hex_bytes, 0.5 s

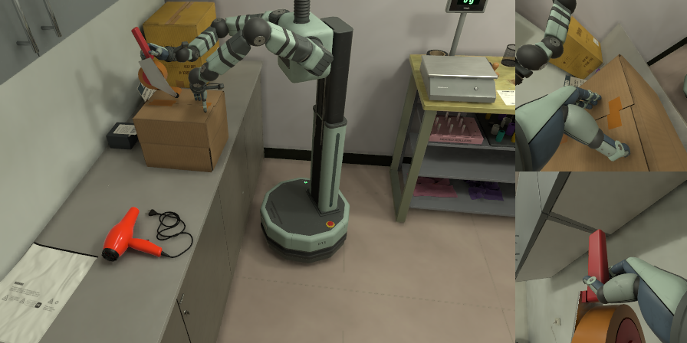R -466 631 1480, -18 1 -98, -80 -58 14, 0, tips 36 38 99, 14 55 105, 3 41 104, -10 39 99. L -265 832 1439, -1 100 3, 25 3 -97, 81, tips 14 10 102, 18 -89 104, 3 -89 105, -11 -90 102. Base. Camera 1895, -3 64 76, 100 4 0

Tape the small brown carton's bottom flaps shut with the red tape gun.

8DA87F7B280D8067A9FF080780A7E880080080080581280B8008008008008008008008008000007ED8017FD800800800800800800800800800800800800
